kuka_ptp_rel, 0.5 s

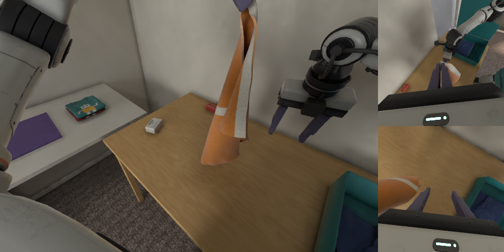R joints 108 19 -102 78 -81 82 -124, 568 -81 1028, 20 0 -98, 2 -100 0, 71. L joints 109 33 -53 72 109 -97 -14, 521 106 1332, 27 -65 -71, -92 -38 0, 4. Torso joints 369. Base. Head 26 41. Camera 146 37 1345, 68 33 -66, 44 -90 0

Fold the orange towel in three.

L: PTP_REL {A1 2.30, A2 -2.78, A3 1.89, A4 -5.68, A5 2.99, A6 -4.34, A7 -5.18}
L: GRIP(4.1)
